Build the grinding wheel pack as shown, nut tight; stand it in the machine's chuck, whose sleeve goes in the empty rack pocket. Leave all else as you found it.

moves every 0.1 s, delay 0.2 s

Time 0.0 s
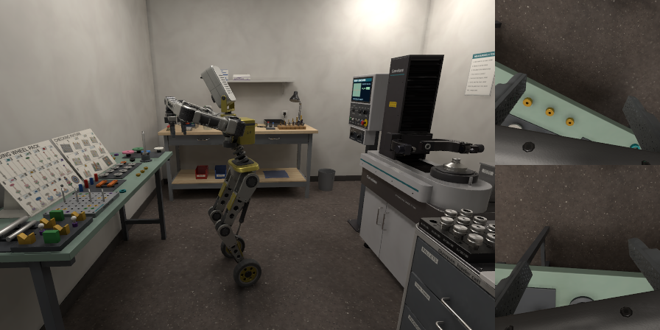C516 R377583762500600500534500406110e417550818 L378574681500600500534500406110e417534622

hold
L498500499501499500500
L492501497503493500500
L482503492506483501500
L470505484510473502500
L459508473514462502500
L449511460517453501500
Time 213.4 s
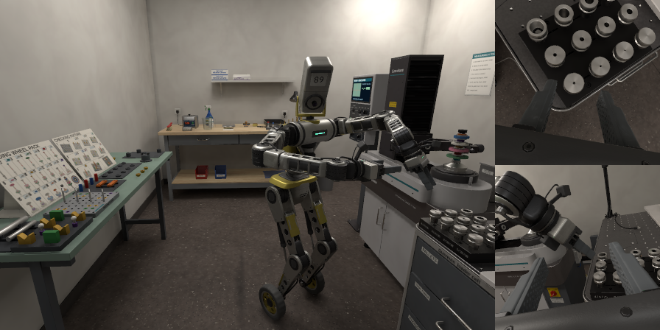C516 R624566474596501528528499404070e514563502 L673592487542582462432501426047e669539577

L499501500
hold
hold
hold
hold
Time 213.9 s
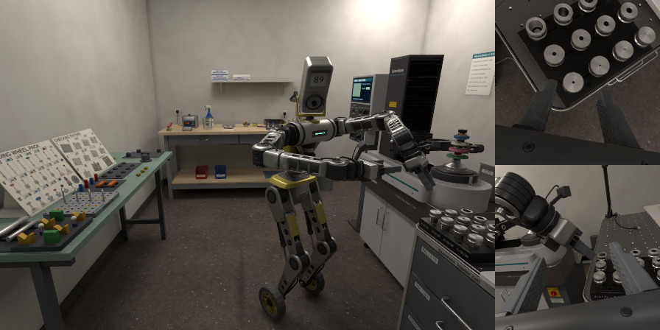C516 R624566474596501528528499404070e514563502 L673592487542582462432501426047e668539577

hold
hold
hold
hold
hold
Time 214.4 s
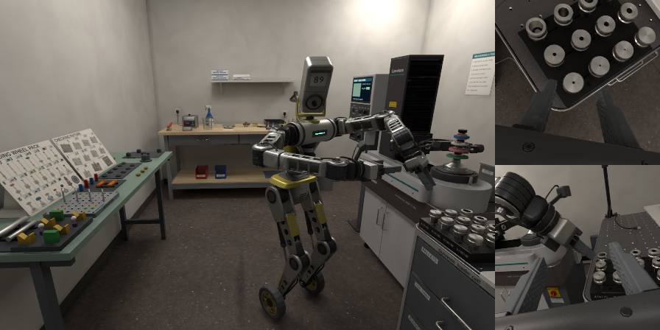C516 R624566474596501528528499404070e514563502 L673592487542582462432501426047e668539577

hold
hold
hold
hold
hold
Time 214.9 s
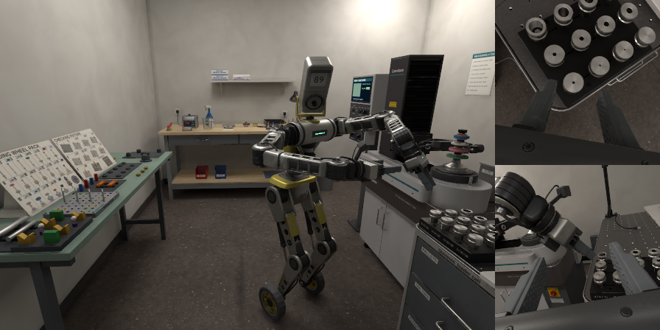C516 R624566474596501528528499404070e514563502 L673592487542582462432501426047e668539577

done
